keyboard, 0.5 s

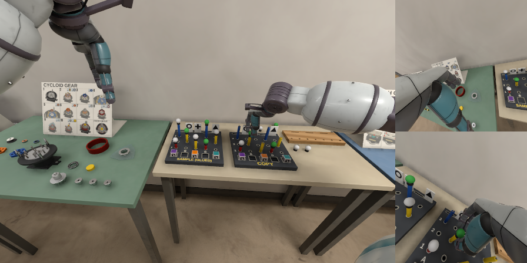R 264 426 624, -1 100 0, 7 0 100, 28, tips 21 34 153, 34 82 155, 9 82 154. L -249 141 419, 0 100 0, 50 0 -86, 119, tips 22 14 152, 30 -130 154, 6 -130 154. Base. Camera 1349, 0 56 83, 100 0 0

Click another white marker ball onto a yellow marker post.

R> d40 r31 s4 thumb 0 2 -1 middle 0 -2 0
